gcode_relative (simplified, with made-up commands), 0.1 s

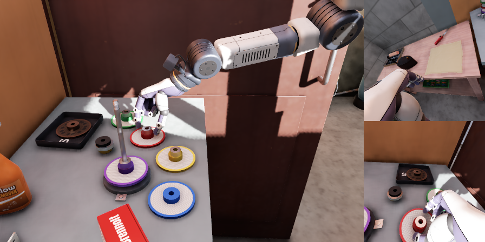R 427 -493 33, 39 17 -91, 41 -91 0, 28, tips 15 17 124, 15 77 126, 6 43 70, -10 41 62, -22 40 56. L 466 208 216, 0 0 -100, -100 0 0, 96, tips 15 12 123, 21 -106 124, 4 -106 125, -13 -107 122, -28 -104 102. Base. Camera 663 61 410, -45 -73 -52, -85 53 -1

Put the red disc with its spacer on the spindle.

T1 M100 (little) 0.0 0.5 1.9
